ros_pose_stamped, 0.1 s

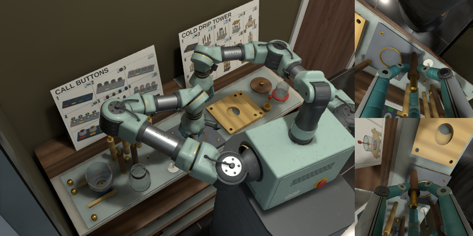R 495 72 169, 0 0 -100, -100 4 0, 18, tips 0 -17 145, 15 9 146, -15 7 145. L 331 184 166, 0 -1 -100, -97 25 -1, 18, tips 0 16 146, 15 -8 145, -15 -9 145. Base. Camera -392 571 1345, 56 -25 -79, -41 -91 0
right_pose: {position: {x: 0.4946, y: 0.0721, z: 0.1687}, orientation: {x: -0.692, y: 0.722, z: 0.001, w: 0.001}}
right_gripper: {position: 0.0179}
right_thumb: {thumb_x: 0.0000, thumb_y: -0.0170, thumb_z: 0.1452}
right_index: {index_x: 0.0148, index_y: 0.0093, index_z: 0.1455}
right_middle: {middle_x: -0.0147, middle_y: 0.0074, middle_z: 0.1451}
left_pose: {position: {x: 0.3307, y: 0.1842, z: 0.1663}, orientation: {x: 0.612, y: -0.791, z: 0.004, w: 0.001}}
left_gripper: {position: 0.0176}
left_thumb: {thumb_x: 0.0000, thumb_y: 0.0160, thumb_z: 0.1456}
left_index: {index_x: 0.0150, index_y: -0.0075, index_z: 0.1455}
left_middle: {middle_x: -0.0152, middle_y: -0.0090, middle_z: 0.1455}
base: {forward: 0.0000, left: 0.0000, turn_left: 0.000}

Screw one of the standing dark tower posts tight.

right_pose: {position: {x: 0.4945, y: 0.0702, z: 0.1695}, orientation: {x: -0.407, y: 0.913, z: -0.001, w: -0.001}}
right_gripper: {position: 0.0160}
right_thumb: {thumb_x: 0.0000, thumb_y: 0.0095, thumb_z: 0.1285}
right_index: {index_x: -0.0172, index_y: -0.0102, index_z: 0.1189}
right_middle: {middle_x: 0.0169, middle_y: -0.0093, middle_z: 0.1202}
left_pose: {position: {x: 0.3314, y: 0.1865, z: 0.1650}, orientation: {x: 0.457, y: -0.890, z: 0.002, w: -0.001}}
left_gripper: {position: 0.0203}
left_thumb: {thumb_x: 0.0000, thumb_y: -0.0128, thumb_z: 0.1269}
left_index: {index_x: -0.0185, index_y: 0.0113, index_z: 0.1177}
left_middle: {middle_x: 0.0182, middle_y: 0.0104, middle_z: 0.1178}
base: {forward: 0.0001, left: -0.0001, turn_left: -0.001}
